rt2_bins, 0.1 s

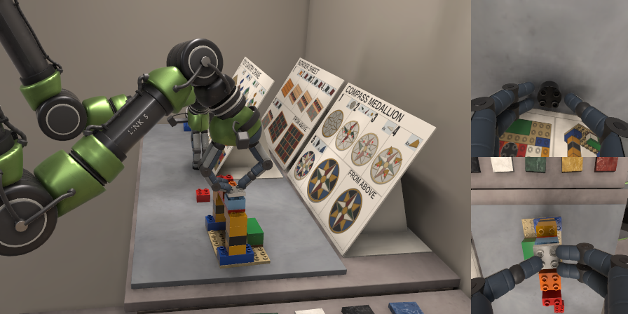R 501 -126 154, 0 -2 -100, -100 9 0, 14, tips 0 -16 129, 12 15 131, -12 15 131. L 560 338 40, 0 0 -100, 8 100 0, 37, tips 0 28 145, 12 -27 146, -12 -27 147. Base. Camera 240 -845 495, 32 88 -34, 94 -33 3

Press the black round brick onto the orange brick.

0 127 128 127 128 128 128 255 128 128 128 128 128 128 128 128 128 128 128 127 128 128 128 198 128 127 128 128 129 128 128 129 128 128 128 128
